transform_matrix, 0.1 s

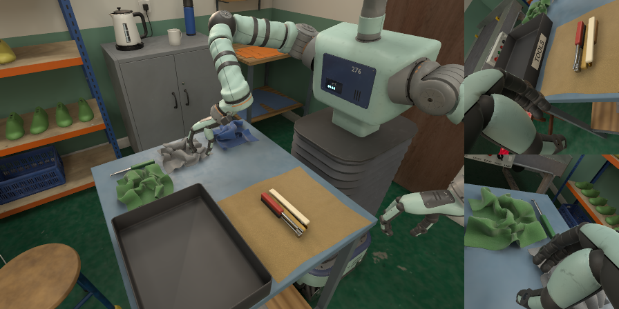R 577 -110 111, 21 18 -96, 64 -77 0, 32, tips 12 17 105, 18 62 105, 4 62 105. L 397 391 164, 1 -1 -100, -70 71 -1, 31, tips 13 -18 104, 17 -61 106, 4 -61 106. Base. Camera 829 481 576, -42 -68 -60, -85 53 -1
right matrix: 0.741 0.637 0.214 0.577 0.612 -0.771 0.176 -0.110 0.277 0.000 -0.961 0.111; gripper: 0.032; thumb: 0.012 0.017 0.105; index: 0.018 0.062 0.105; middle: 0.004 0.062 0.105
left matrix: -0.714 -0.700 0.006 0.397 -0.701 0.714 -0.006 0.391 0.000 -0.008 -1.000 0.164; gripper: 0.031; thumb: 0.013 -0.018 0.104; index: 0.017 -0.061 0.106; middle: 0.004 -0.061 0.106
base: 0.000 0.000 0.000

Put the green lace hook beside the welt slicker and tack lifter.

right matrix: 0.815 0.531 0.234 0.599 0.510 -0.848 0.146 -0.141 0.276 0.000 -0.961 0.107; thumb: 0.013 0.017 0.105
left matrix: -0.714 -0.700 0.005 0.397 -0.700 0.714 -0.006 0.391 0.000 -0.008 -1.000 0.164; index: 0.017 -0.061 0.105; middle: 0.003 -0.061 0.106
